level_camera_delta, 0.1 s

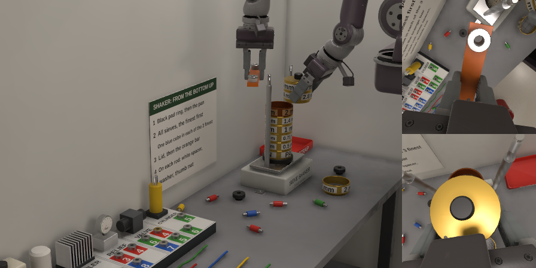R 282 494 1844, -48 82 32, 56 0 83, 79. L 137 406 1709, -1 100 0, 99 1 -12, 27. Base. Camera 776, 0 32 95, 100 1 0

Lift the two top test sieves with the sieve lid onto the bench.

R542517497500509500491 L501499500500500500492 B500500500
